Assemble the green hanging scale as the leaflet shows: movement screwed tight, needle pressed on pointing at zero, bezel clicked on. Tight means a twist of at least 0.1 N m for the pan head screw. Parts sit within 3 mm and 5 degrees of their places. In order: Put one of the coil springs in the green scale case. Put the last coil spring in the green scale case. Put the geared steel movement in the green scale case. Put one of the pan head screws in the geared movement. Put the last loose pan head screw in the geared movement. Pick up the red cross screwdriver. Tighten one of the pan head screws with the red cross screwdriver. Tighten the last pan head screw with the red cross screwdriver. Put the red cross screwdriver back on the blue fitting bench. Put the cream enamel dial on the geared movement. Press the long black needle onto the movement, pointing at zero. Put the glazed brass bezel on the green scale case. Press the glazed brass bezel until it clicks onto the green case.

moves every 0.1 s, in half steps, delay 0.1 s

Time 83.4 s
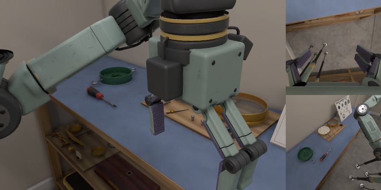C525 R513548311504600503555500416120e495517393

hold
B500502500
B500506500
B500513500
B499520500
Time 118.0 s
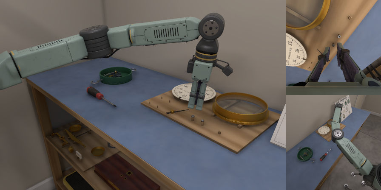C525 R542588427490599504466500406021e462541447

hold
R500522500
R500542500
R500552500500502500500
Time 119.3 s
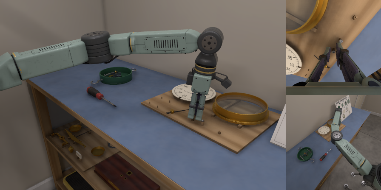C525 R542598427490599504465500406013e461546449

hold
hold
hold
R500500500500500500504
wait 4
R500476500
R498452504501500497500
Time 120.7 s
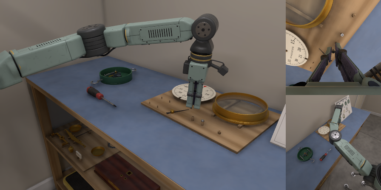C525 R540588432497600507465505406010e456540455

R430502609517504463500
R429502612517502463500
R426500611518502465500
R429500607516504469500
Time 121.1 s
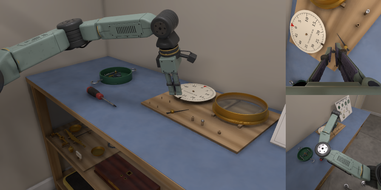C525 R526586453523595519467526409010e431539479

R429502607513504475500
R429502607508502483500
R429502607
R425502610499498503500
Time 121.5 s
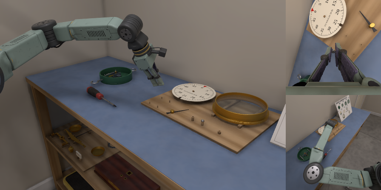C525 R511586475540587527472540413010e403542491

R426502607494498513500e427512509
R424502608491498523500
R426504607486498530500
R423502609483496537500
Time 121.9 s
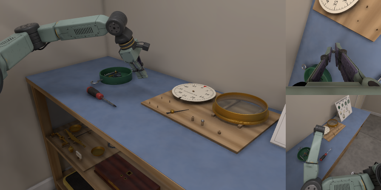C525 R496586497534591525470535411010e386544493

R423502606482496538500
R425502605480496539500
R427506601482496538500
R435510591485496536500
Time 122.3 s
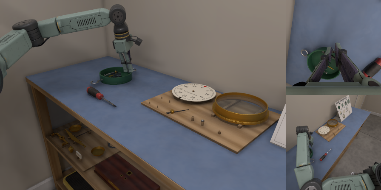C525 R480587519510599512465515407010e387540493

R454524562492498524500
R475536535497500514500
R491536513500500507500
R498526504
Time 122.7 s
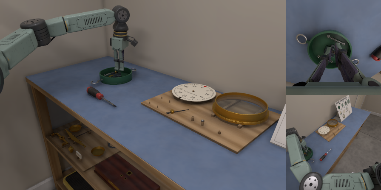C525 R470591533492600504465501406010e394540492

hold
hold
hold
hold
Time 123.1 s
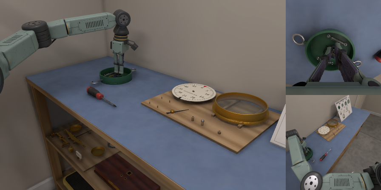C525 R470595534490599504465500406010e395542492

R502508499
R503516498
R502518499
R500514500
hold
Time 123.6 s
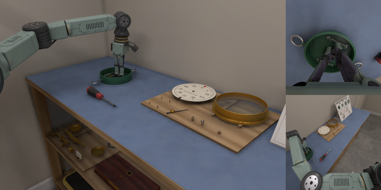C525 R470597534490599504465500406010e395543493

R500504500
hold
hold
R500502500500500500515
R500502500500500500504
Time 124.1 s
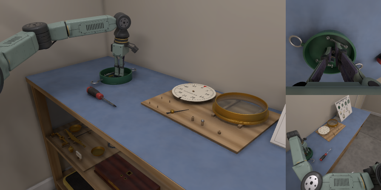C525 R470598534490599504465500406010e395543493

R500488500
R500462500
R506440491502502496506
R519430474503506491500
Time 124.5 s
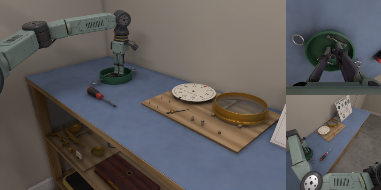C525 R470593534490599504465500406014e395542492

R538446447508512483500e476484499
R560472419513520473500e462502503
R572498401517526468500e461518506
R579504393521528465500
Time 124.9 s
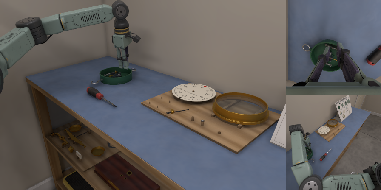C525 R479584521506599512457513411020e390538492

R577506391521528465500
R577504391522528467500
R577504394521526470500
R578504388520526475500
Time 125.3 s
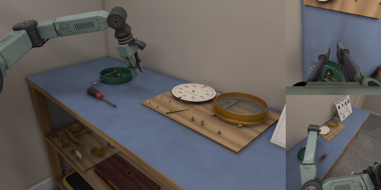C525 R495585499531592523446537424020e386541493

R578504388516526485500
R576504392511526495500e577500491
R574504393505526504500
R574506389499526510500
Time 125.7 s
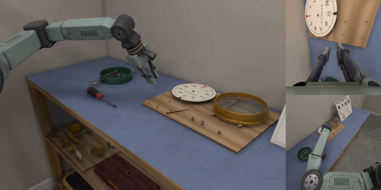C525 R511586477543586526437549440020e397542492

R574504389495526518500
R571504393490526525500
R572504390487526532500
R570506391486526533500
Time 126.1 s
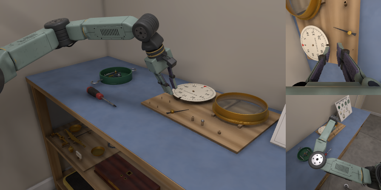C525 R526587454534593514421536451020e420539485

R571504388483528532500
R571504388479528530500
R563504402481526526500
R552504422484520520500
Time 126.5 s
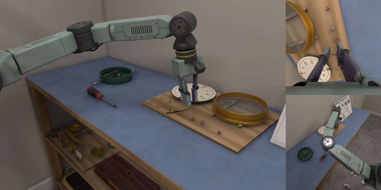C525 R540588432512599497407511465020e446540467

R535502447490514514500
R517500475494506506500
R506500494
hold
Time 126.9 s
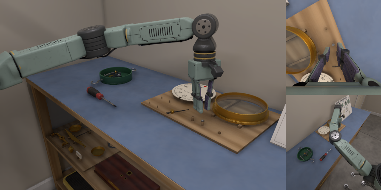C525 R546588422503599490404500472020e458541453

hold
R501520502
R501540502
R500552500
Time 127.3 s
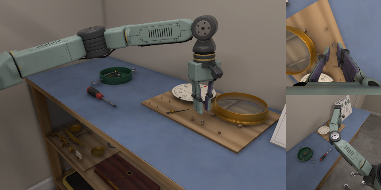C525 R546591422503599490404500472020e458542453

R500544500
R500526500
hold
hold
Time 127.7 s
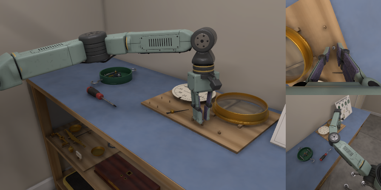C525 R546598422503599490404500472020e458546454

R500500500500500500487
hold
hold
hold
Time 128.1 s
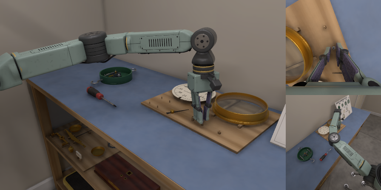C525 R546598422503599490404500472013e458546454

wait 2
R500500500500500500497
R500500500500500500497
R500500500500500500497
R500500500500500500497
R500500500500500500497
R500500500500500500497
R500500500500500500497
R500500500500500500497
R500500500500500500497
R500500500500500500497
R500496500500500500497
R500476500500500500497
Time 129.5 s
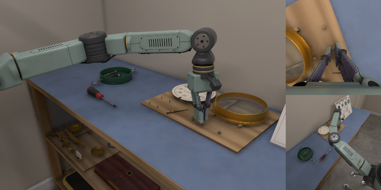C525 R546598422503599490404500472010e458547454

R498452504502500499497
R487432520506500494500
R470428545510500489500
R450440575514498481500e429470579
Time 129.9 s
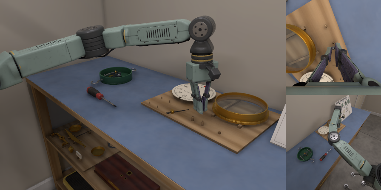C525 R545588425506600493404504472010e457542455

R437458595519496478500e406478594
R429466607522496474500
R427466609522496474500
R426468607523496476500
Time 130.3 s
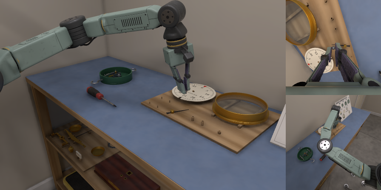C525 R532579444523597507407524472010e439536473

R429468605523498476500
R429468607521498477500
R429472605519498478500e382504542
R429478605515496483500
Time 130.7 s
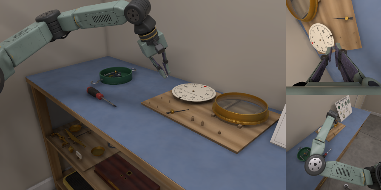C525 R517572466539589522413544475010e414532486

R428486606510498489500
R428494606
R427504604499500503500
R429514600494500509500
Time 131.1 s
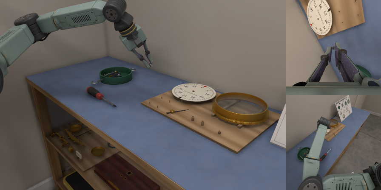C525 R502570487545585527417551478010e390535492

R427520601488500515500
R424528603482502521500
R425532602480504525500
R427536601478504526500
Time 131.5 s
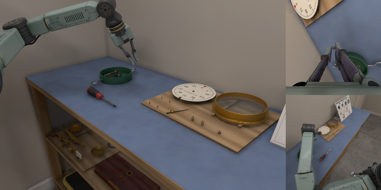C525 R487574508536592518412539474010e378539492

R425536602478502526500e507516503
R426536600478502526500
R426536600480502527500
R430536595481504526500
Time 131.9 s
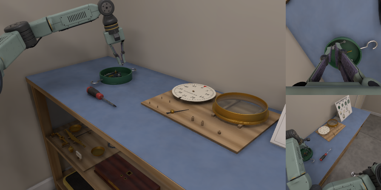C525 R471582530519598502406518472010e378543493

R438536585482502524500
R454544562487502518500
R477548531495500510500
R491540513
